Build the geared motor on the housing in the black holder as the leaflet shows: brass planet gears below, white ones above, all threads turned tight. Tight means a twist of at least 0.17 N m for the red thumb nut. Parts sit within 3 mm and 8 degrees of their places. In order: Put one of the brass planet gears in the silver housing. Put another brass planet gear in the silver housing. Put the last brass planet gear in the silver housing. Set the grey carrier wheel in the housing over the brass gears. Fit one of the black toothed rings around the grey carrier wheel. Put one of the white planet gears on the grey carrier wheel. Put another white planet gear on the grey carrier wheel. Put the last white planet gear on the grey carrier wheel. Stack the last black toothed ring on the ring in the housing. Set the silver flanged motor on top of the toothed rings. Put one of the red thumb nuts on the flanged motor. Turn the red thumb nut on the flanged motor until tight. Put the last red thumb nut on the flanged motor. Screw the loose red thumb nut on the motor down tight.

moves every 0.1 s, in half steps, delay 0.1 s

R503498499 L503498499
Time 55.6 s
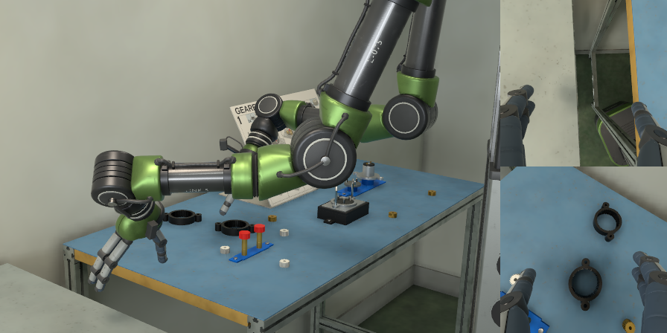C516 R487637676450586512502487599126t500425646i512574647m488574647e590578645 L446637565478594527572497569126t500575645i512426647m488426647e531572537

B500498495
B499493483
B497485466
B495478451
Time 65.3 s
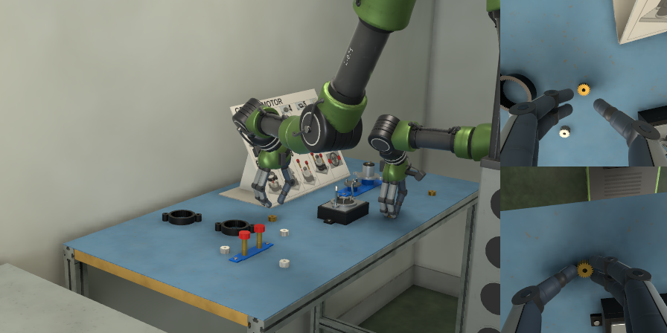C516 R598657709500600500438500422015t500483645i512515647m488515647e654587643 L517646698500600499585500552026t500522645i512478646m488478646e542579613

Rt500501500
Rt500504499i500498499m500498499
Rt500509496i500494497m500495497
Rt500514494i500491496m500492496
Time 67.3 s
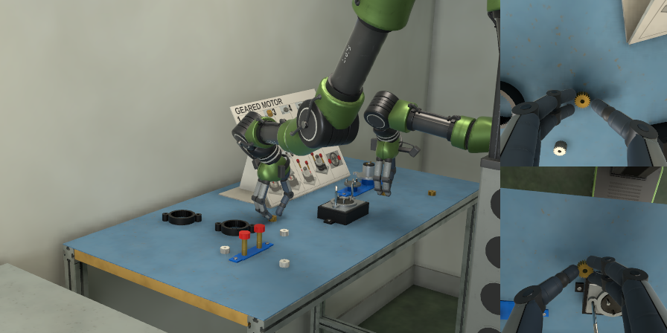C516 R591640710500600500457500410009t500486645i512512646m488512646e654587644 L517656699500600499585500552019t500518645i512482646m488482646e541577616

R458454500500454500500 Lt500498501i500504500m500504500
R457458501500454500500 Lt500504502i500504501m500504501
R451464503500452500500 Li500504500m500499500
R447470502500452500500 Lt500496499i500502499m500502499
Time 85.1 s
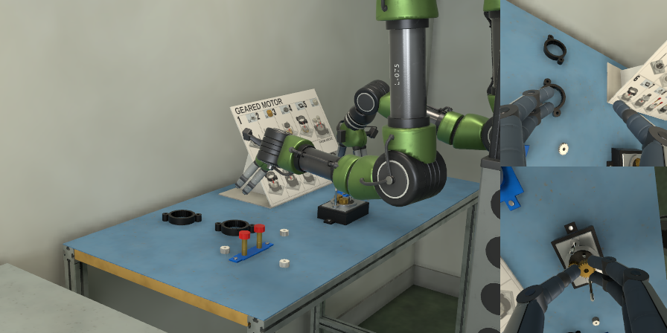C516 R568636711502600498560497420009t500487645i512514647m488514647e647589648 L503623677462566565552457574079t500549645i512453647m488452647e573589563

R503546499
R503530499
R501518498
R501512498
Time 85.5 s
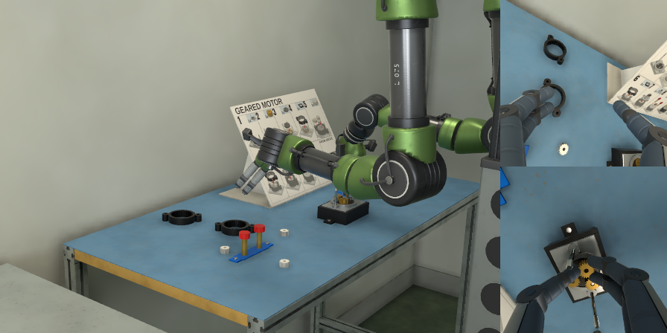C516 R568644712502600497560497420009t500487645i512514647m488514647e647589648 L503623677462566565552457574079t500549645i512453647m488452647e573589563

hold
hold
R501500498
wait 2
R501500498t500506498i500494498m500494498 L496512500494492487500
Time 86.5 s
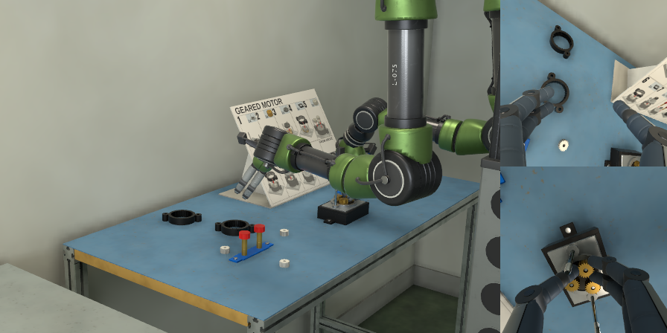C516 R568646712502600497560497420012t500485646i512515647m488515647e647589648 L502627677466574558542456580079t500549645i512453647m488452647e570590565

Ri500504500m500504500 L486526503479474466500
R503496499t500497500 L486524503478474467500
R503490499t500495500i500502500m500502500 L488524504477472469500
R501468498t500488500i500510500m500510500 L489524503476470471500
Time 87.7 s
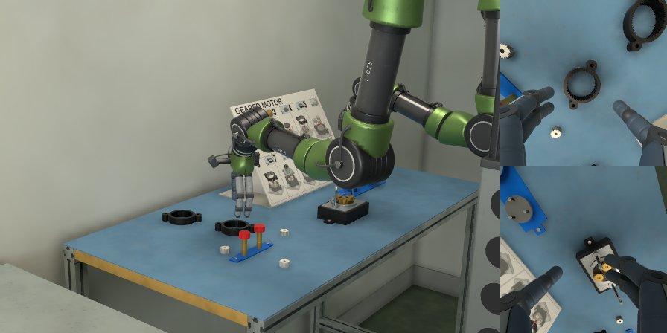C516 R571630728501600498545498411057t500463645i512536647m488537647e638590654 L494643678495600508476491597079t500549645i512453647m488452647e553589587

R526530625503530499500
R525542615504526500500
R520546600504522500500 L501498498500500500500
R516544576504516500500 L501498498
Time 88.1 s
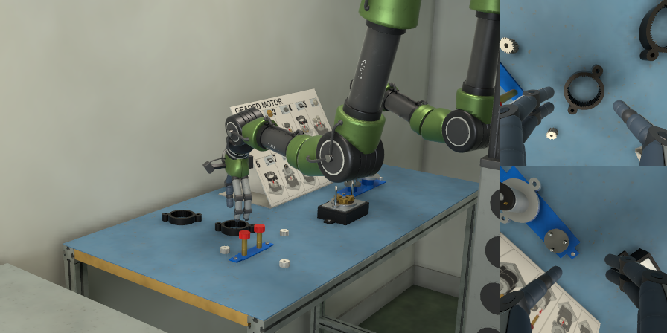C516 R575635751500600499528499404057t500462645i512536647m488537647e629590664 L493646678500600500468500595079t500549645i512453647m488452647e550588591

R511536554503512499500
R505522529
hold
R502500501502500501500
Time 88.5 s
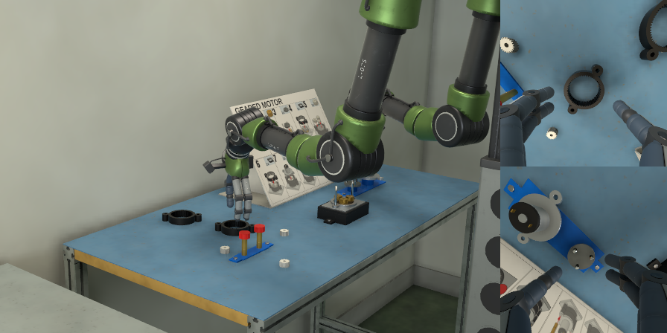C516 R578642762500600500520499402057t500462645i512536647m488537647e626589671 L493646678500600500468500595079t500549645i512453647m488452647e550587591

hold
hold
hold
hold
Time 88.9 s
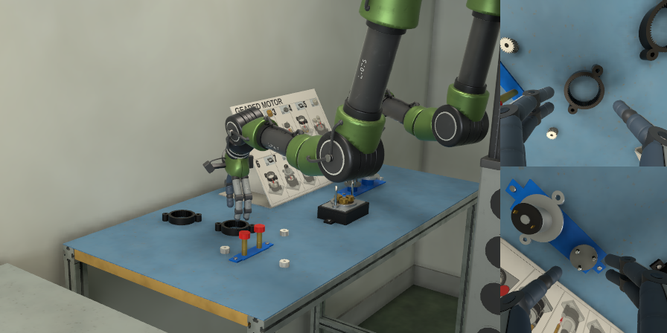C516 R578642763500600500520500402057t500462645i512536647m488537647e626589671 L493645678500600500468500595079t500549645i512453647m488452647e550587591

hold
L499500497
L499500497
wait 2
R501522498t500502500i500498500m500497500
R500546500t500504500i500497500
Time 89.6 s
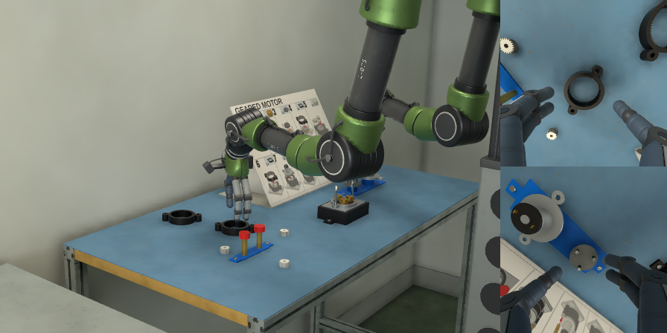C516 R578642763500600500520500402057t500462645i512536647m488537647e626589671 L493646678500600500468500595079t500549645i512453647m488452647e550587591

R500558500t500502500i500498500
R500550500t500504500i500497500m500497500
R501532498i500497500m500497500
R501518498t500505500i500495500m500495500
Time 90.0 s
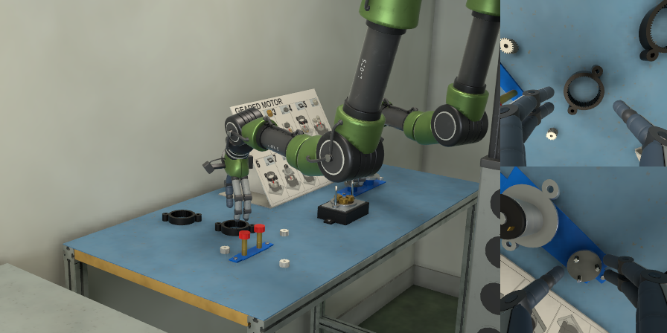C516 R578651763500600500520500402050t500466645i512534647m488534647e626589672 L493646678500600500468500595079t500549645i512453647m488452647e550587591

Rt500505500i500495500m500495500
Rt500505500i500495500m500495500
Rt500501500i500499500m500499500
Rt500506498i500495499m500496499
Rt500511497i500491498m500492498
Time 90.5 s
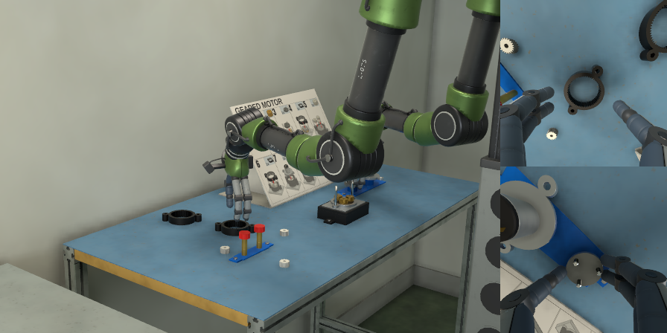C516 R578653763500600500520500402044t500469646i512531647m488530647e626589672 L493646678500600500468500595079t500549645i512453647m488452647e550587591

Rt500514496i500489497m500490497
R502496497m500490498
R502492497i500489498m500490498
R501480498
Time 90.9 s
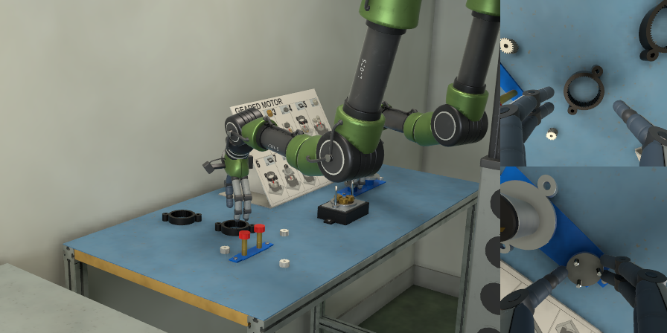C516 R578653763500600500520500402042t500470645i512530646m488529646e626589672 L493646678500600500468500595079t500549645i512453647m488452647e550587591

R501466498
R501454498
R501450498
R501462498
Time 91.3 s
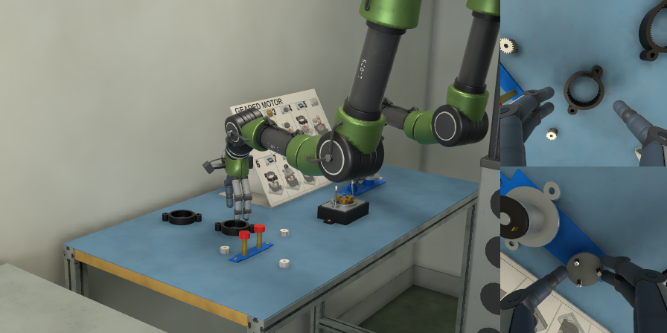C516 R578648763500600500520500402042t500471645i512530647m488530646e626589671 L493646678500600500468500595079t500549645i512453647m488452647e550587591

hold
hold
hold
R494482472500502500500 L500524500t500497500i500503500m500503500
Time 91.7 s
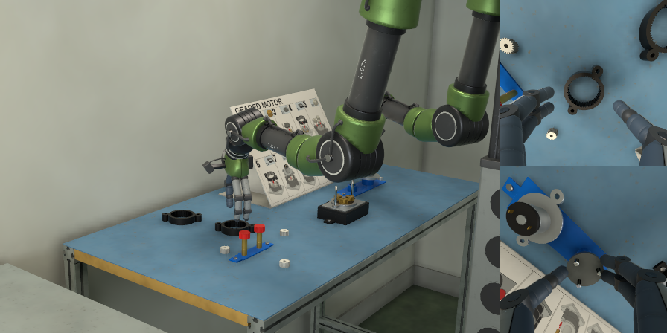C516 R578644763500600500520500402042t500471645i512530647m488530646e626589671 L493646678500600500468500595079t500549645i512453647m488452647e550587591

R487468442500508500500 L499546502t500496500
R479452409500514500500 L500558500t500497500i500502500
R475446393500520500500 L499550497t500496500i500503500m500503500
R471446380500524500500 L500534496i500503500m500503500
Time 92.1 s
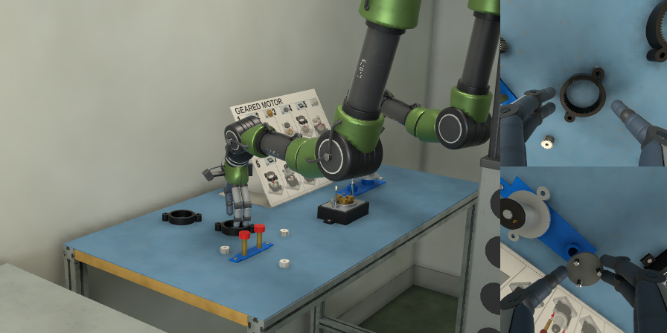C516 R576640755500600500516500401042t500471645i512530647m488530646e628590667 L492652679500600500468500595074t500546645i512455647m488455647e549587592

R469452375498526499500 L501520498t500495500i500505500m500505500
R470462371498526499500 Lt500495500i500505500m500505500
R470472371498526499500 Lt500495500i500505500m500505500
R471484376498524499500 Lt500498500i500502500m500502500
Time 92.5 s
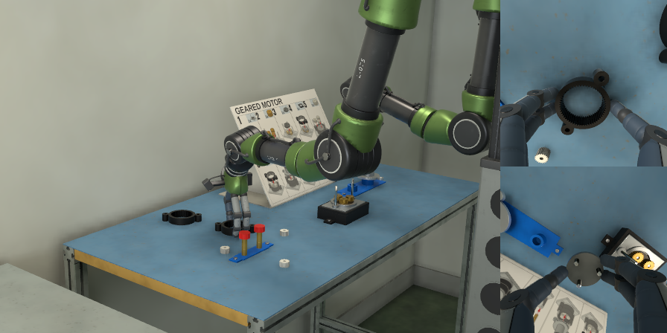C516 R570631734500600500502500400042t500471645i512530647m488530646e633590659 L492657678500600500468500595066t500542645i512459647m488458647e549587593

R473492384498522499500 Lt500493499i500506499m500506499
R479498405498516499500 Lt500488498i500510499m500510499
R483498428497510501500 Lt500486498i500511499m500511499
R490500459 L501496498t500486498i500512499m500512499
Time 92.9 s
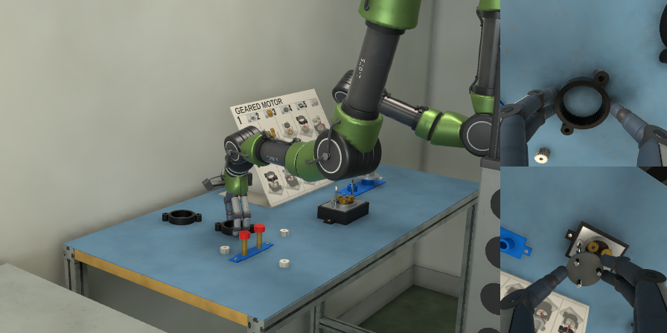C516 R566629714501600500488501401042t500471645i512530647m488530646e638590656 L492657678500600500468500595064t500540645i512459646m488459646e549587593

L501494498
L501484498
R501498498 L501472498
L501460498
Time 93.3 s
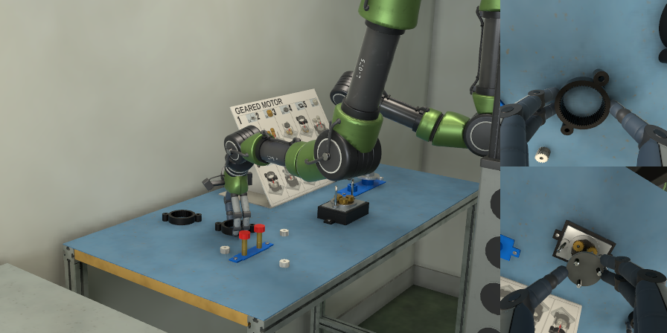C516 R564629709501600499487499401042t500471645i512530647m488530646e638590656 L492656678500600500469500595063t500540645i512460647m488460647e549587593

L501456498
L501466498
hold
hold
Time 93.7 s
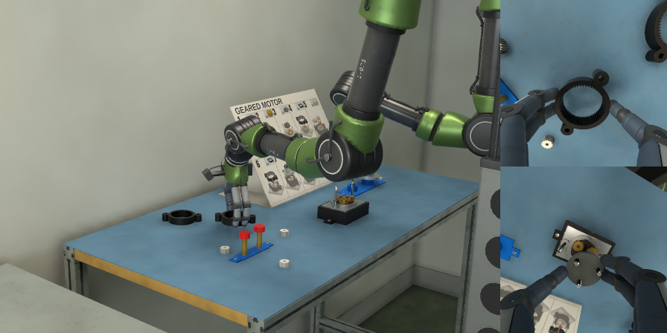C516 R564629709501600499487499401042t500471645i512530647m488530646e638590656 L492650678500600500468500595063t500540645i512460647m488460647e549587592

hold
R503526499
R502552501
R502568501
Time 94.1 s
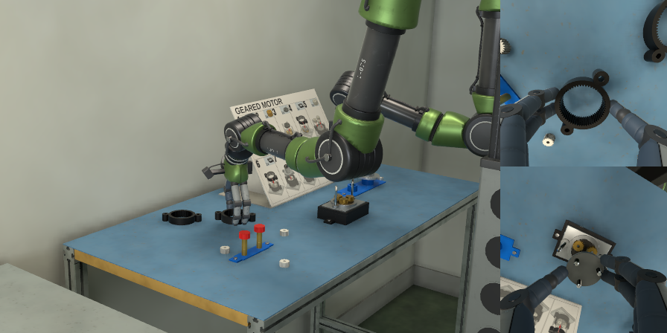C516 R564630709501600499487499401042t500471645i512530647m488530646e638590656 L492649678500600500468500595063t500540645i512460647m488460647e549587592

R502562501500498500500
R503546499
R501530498
R501518498
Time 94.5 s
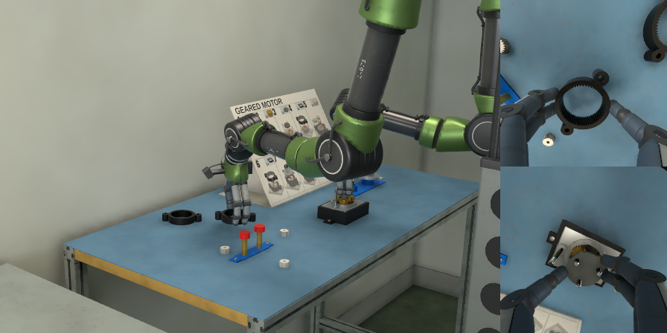C516 R564641710501600499487499401042t500471645i512530647m488530646e639590656 L492649678500600500468500595063t500540645i512460647m488460647e549587592

R501512498
hold
R501502498
hold
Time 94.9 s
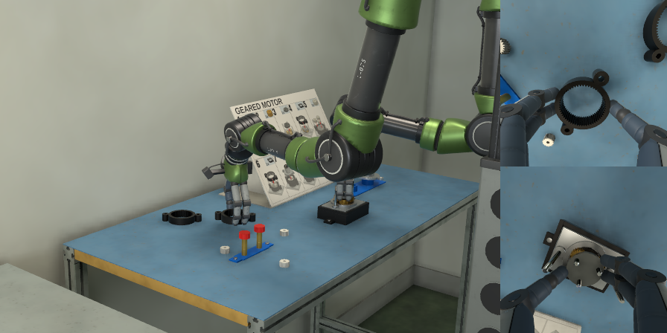C516 R564644710501600499487499401042t500471645i512530647m488530646e640590655 L492649678500600500468500595063t500540645i512460647m488460647e549587592

hold
R501502498t500506499i500494499m500495499 L522484507500512500500
R501504498t500501500i500499500m500499500 L542470516500526500500
Rt500499500i500501500m500501500 L556458523500538500500
Rt500498500i500503500m500503500 L558456524500542500500
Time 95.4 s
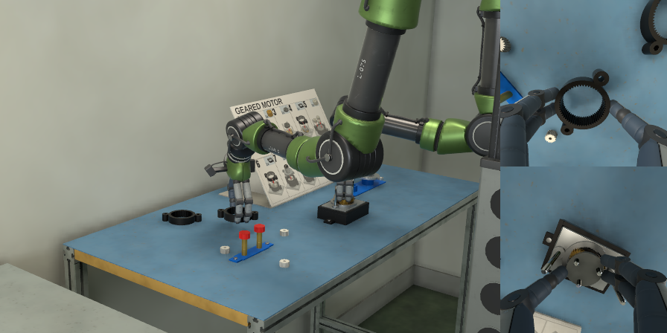C516 R564645710501600499488499401043t500470645i512530647m488530646e640590655 L495647680500600500474500597063t500540645i512460647m488460647e550587592

Rt500497500i500504500m500504500 L556458523500544500500
R501498498t500500499i500501500m500501500 L553462521500546500500
R500496500t500495500i500504500m500505500 L551462520500546500500
R501488498 L548464518501546498500
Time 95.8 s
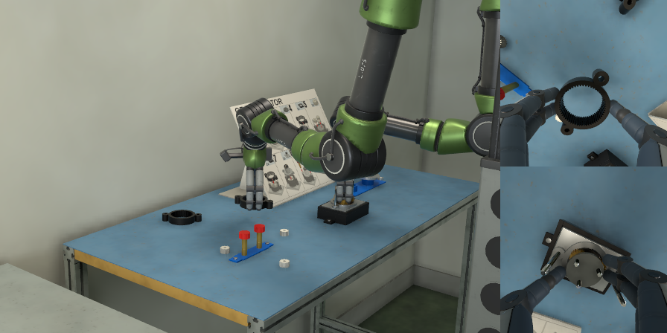C516 R564645710501600499487499401049t500467645i512534647m488533646e640590655 L505640684499600500500500600063t500540645i512460647m488460647e551587593

R501468498 L548464518501546498500
R501444498502502501500t500498501m500503500 L546468517501546498500
R507418500503506502500 L544468516500546500500
R517408503510512504500t500499500m500501500 L543470518500544500500
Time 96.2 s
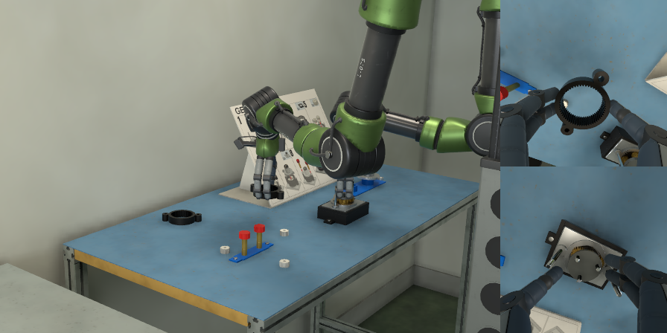C516 R564640710501600499487499401057t500463645i512536647m488537646e639590655 L513635687500600500528500596063t500540645i512460647m488460647e551587595

R534422509515522507500 L543470518500544500500
R549448516521530508500t500504500i500496500m500496500 L546474517500544500500
R558472520523534512500t500512500i500488500m500488500 L546476517500546500500
R558484520525536513500t500512500i500488500m500488500 L548480518500546500500
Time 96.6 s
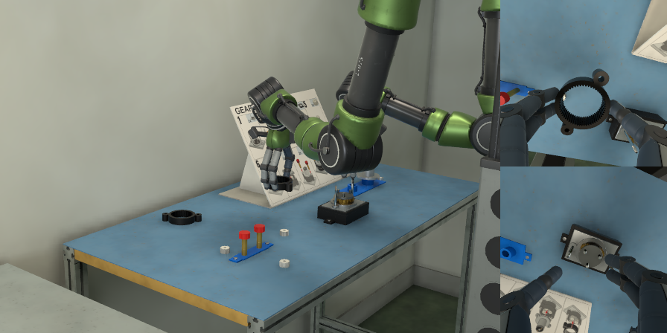C516 R569627712497600507476506403057t500463645i512536647m488537646e643590654 L521630690499600500553500585063t500540645i512460647m488460647e551586599

R557490519525536516500t500511500i500489500m500488500 L547482520498546499500
R552494518524536518500t500505500m500495500 L548486518498546499500
R552496518523536519500t500503500m500495500 L548488518500546500500
R550496517523534519500t500504499i500497499m500497499 L548490518500546500500
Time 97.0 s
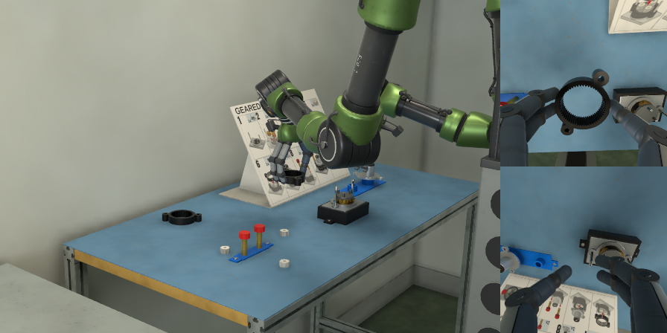C516 R579625716491597523455517412030t500476646i512523647m488524647e651588649 L529627694499600500575501567063t500540645i512460647m488460647e550584604

R552496516522534521500t500501500i500499500m500498500 L549492519501544498500
R550496515523534524500 L551494520501544498500
R552498516522532525500 L552500518500544500500
R550498517522532525500 L554502519500546500500
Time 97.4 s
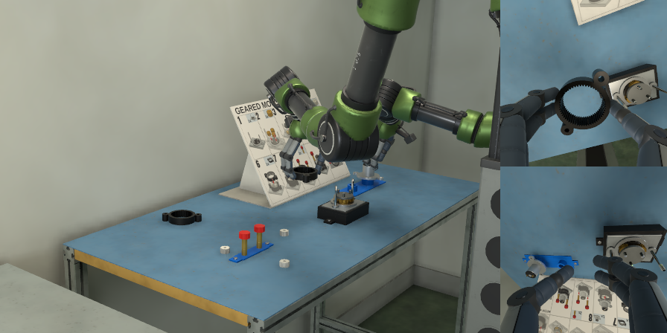C516 R587624719486591538435520427026t500478645i512521647m488522646e659586645 L537626698499600500590500544063t500540645i512460647m488460647e551582609

R553498517519532526500 L554504519498546499500
R554496519521532527500 L555504522500546500500
R558496520520530529500 L557506522500546500500
R560496521520528529500 L561508524500546500500
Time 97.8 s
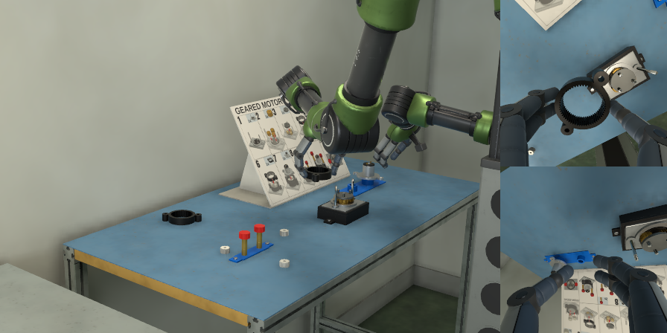C516 R596624723481583552419517443026t500478645i512521647m488522647e666582638 L547627701499600500599501517063t500540645i512460647m488460647e552580615

R559496518516524527500 L564508526500544500500
R552496516512518522500 L566510527500542500500
R534498509508510514500 L561508524500536500500
L550506517500530500500
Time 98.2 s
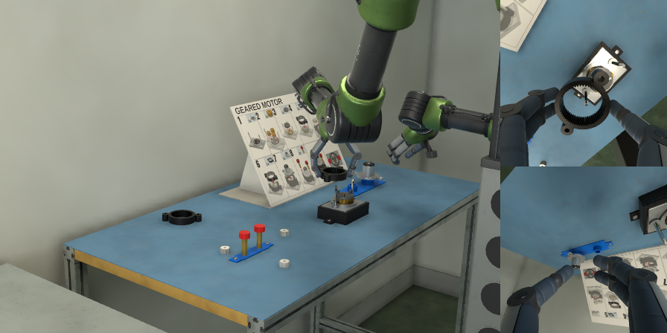C516 R605623727477574563410509456026t500478645i512521647m488522647e669578628 L556629706499600500600501493063t500540645i512460647m488460647e555576623

R503498499502502501500 L531502510
hold
hold
hold
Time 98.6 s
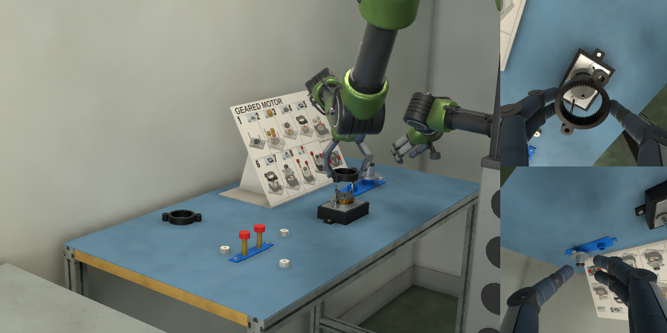C516 R608623728476572565409506460026t500478645i512521647m488522647e669578626 L565630709499600500597501477063t500540645i512460647m488460647e557573627

hold
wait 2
L500496496
hold
hold
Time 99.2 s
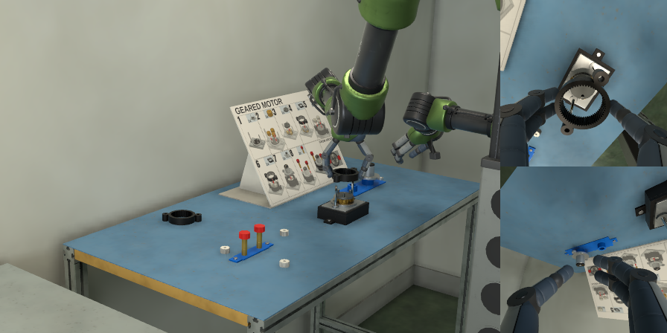C516 R608623728476572565409506460026t500478645i512521647m488522647e669578626 L565630709499600500597501477063t500540645i512460647m488460647e557573627

hold
L500506500501502498500
L499516502
L499524502
L498524499
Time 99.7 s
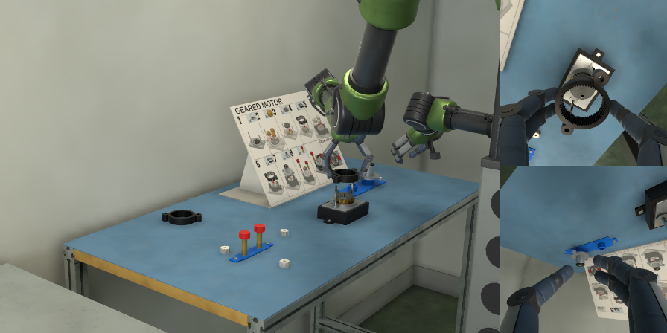C516 R608623728476572565409506460026t500478645i512521647m488522647e669578626 L565631709500600500597500476063t500540645i512460647m488460647e557573627

L499514497
hold
hold
hold
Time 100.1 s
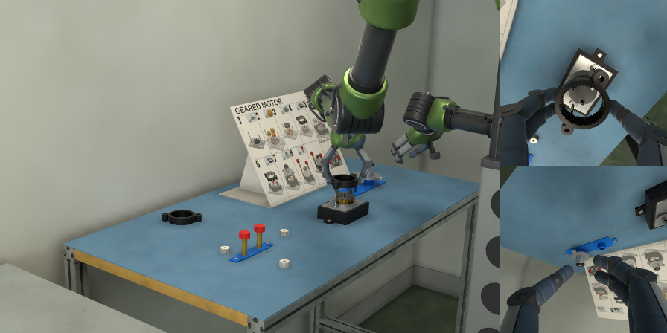C516 R608623728476572565409506460026t500478645i512521647m488522647e669578626 L564635709500600500597500476063t500540645i512460647m488460647e557573627

L501510498
L501522498
L501530498
L500530496
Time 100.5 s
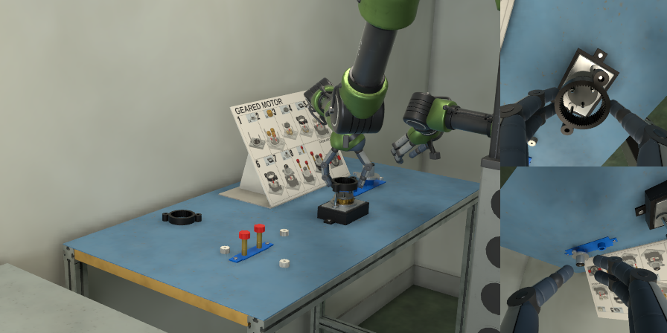C516 R608623728476572565409506460026t500478645i512521647m488522647e669578626 L565637709500600500597500476063t500540645i512460647m488460647e557573628

L500530496
L500530496
L499528497
L499522497
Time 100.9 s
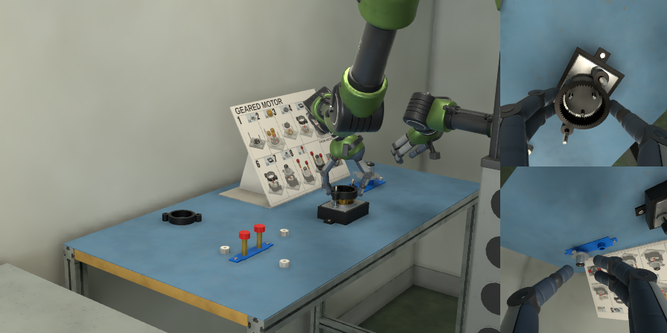C516 R608623728476572565409506460026t500478645i512521647m488522647e669578626 L565643709500600500597500476063t500540645i512460647m488460647e557572628

L499514497
hold
hold
hold
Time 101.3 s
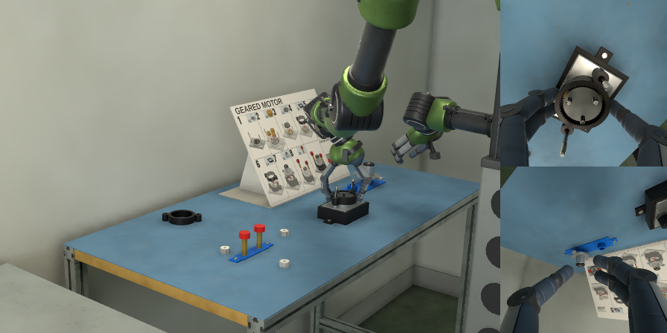C516 R608623728476572565409506460026t500478645i512521647m488522647e669578626 L564646709500600500597500476063t500540645i512460647m488460647e557572629

L501500498t500490499i500509499m500509499
L501502498t500496500i500503500m500503500
Lt500501500i500499500m500499500
Lt500502500i500498500m500498500
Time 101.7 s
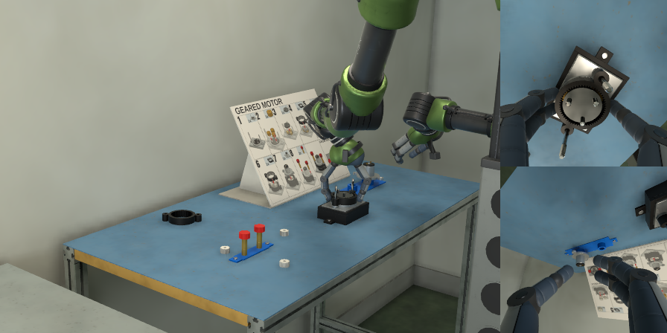C516 R608623728476572565409506460026t500478645i512521647m488522647e669578626 L565646709500600500597500476064t500541645i512459647m488459647e557571629

Lt500503500i500497500m500497500
L500498496t500501500i500499500m500499500
L500496496t500505500i500495500m500495500
L500490496t500505500i500496500m500496500
L499468497
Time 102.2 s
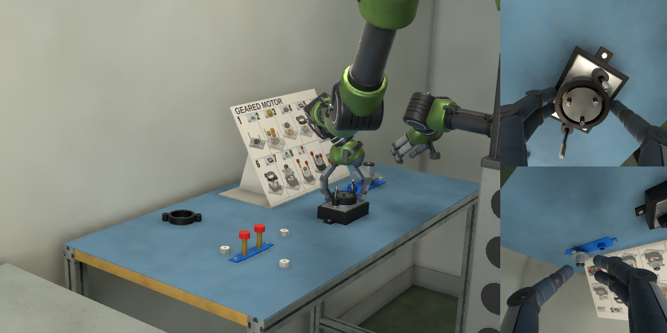C516 R608623728476572565409506460026t500478645i512521647m488522647e669578626 L565646709500600500597500476073t500545645i512455647m488455647e557571629

R496498495500498500500 L497444493502498501500
R475502480498492492500 L477430476509492501500
R449504464496484483500 L453430454517486499500
R426506449494476475500 L431450433526482500500
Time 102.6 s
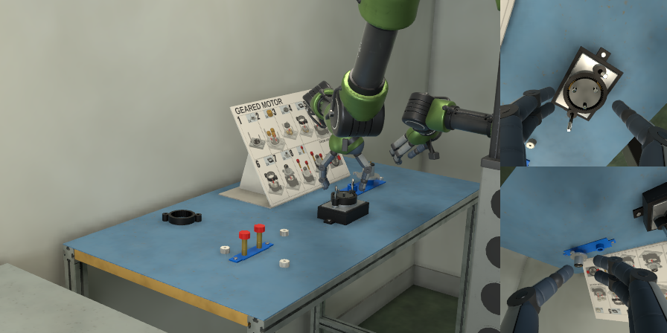C516 R606623727476573564410508457026t500478645i512521647m488522647e669578627 L563637708499600503598501479077t500548645i512454647m488453647e557574626

R414508442492472471500 L421472423532478501500t500495500i500504500m500504500
R410510440491468469500 L419490419536476503500t500488500i500512500m500512500
R410508440488468469500 L418498420537474504500t500488500i500512500m500512500
R412508441487466471500 L415500417536474506500t500488500i500512500m500512500
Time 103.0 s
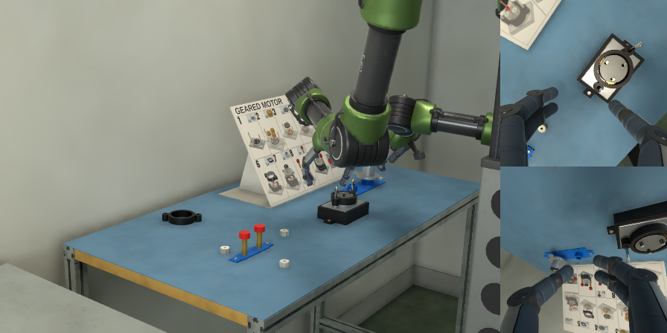C516 R591625717479580557421521442026t500478645i512521647m488522647e670582643 L549632696497597522600504492063t500540645i512460647m488460647e555585605

R412508441485466472500 L410500413534472507500t500488500i500512500m500512500
R410510440485466472500 L407500411526470507500t500488500i500512500m500512500
R409508438482466472500 L405500410520470505500t500498500i500502500m500502500
R407510437480466476500 L404502412508468503500t500494499i500505499m500505499
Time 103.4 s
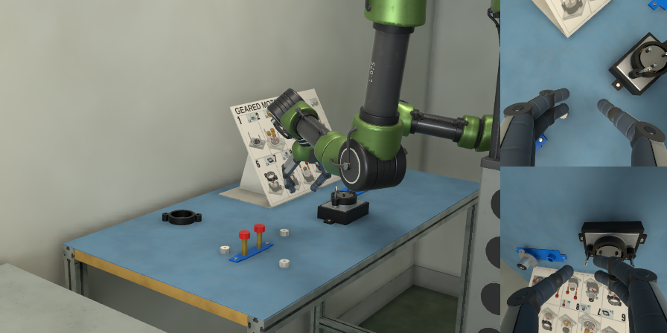C516 R575627707484587546439527426026t500478645i512521647m488522647e661586653 L533632682489591539599507510035t500526645i512474647m488474647e559590583

R406510439477466476500 L405504415496468500500t500499500i500501500m500501500
R404514438476466478500 L405510418484466495500t500494499i500505499m500505499
R401518436475466480500 L408516421478468491500t500498500i500503500m500503500
R397526434474466481500 L414522426472468485500t500497500
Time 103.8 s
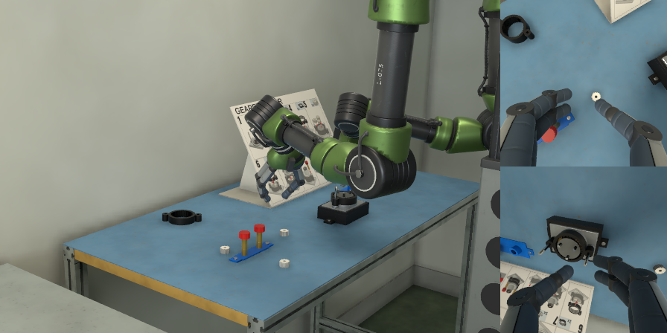C516 R559630696489595531459524412026t500478645i512521647m488522647e645590657 L515633667483592534595507529029t500523645i512477646m488477646e562590575

R394534432473466483500 L420524431471470482500t500493498i500506499m500506499
R395542430473470483500 L425530435469472481500t500499500i500501500m500501500
R399548432473472486500 L428536438470474479500t500503501
R405550436476476490500 L428540441472474480500i500498501
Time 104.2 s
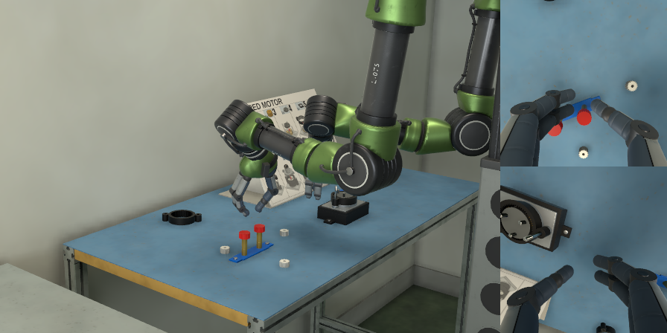C516 R540636684496599514480513403026t500478645i512521647m488522647e627590658 L501638654489598515589503545022t500519644i512480646m488480646e557590579

R414550442479478492500 L432538443477474481500
R431540455484484495500 L444532451483478485500
R452528468489490498500 L459522463489484491500
R476514482 L479512477
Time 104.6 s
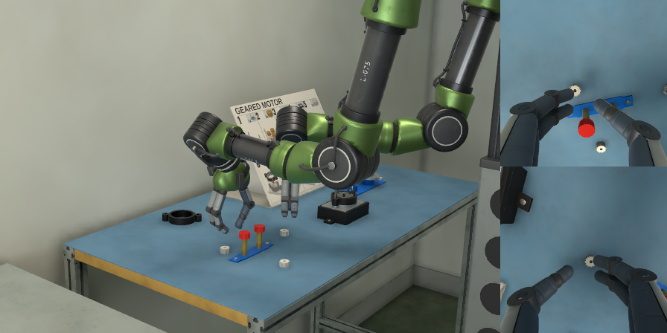C516 R525645674501600502492502400026t500478645i512521647m488522647e611588658 L489645645500600502582499557026t500523645i512479647m488479646e547588584

R492506490
R501500498499498502500
hold
hold
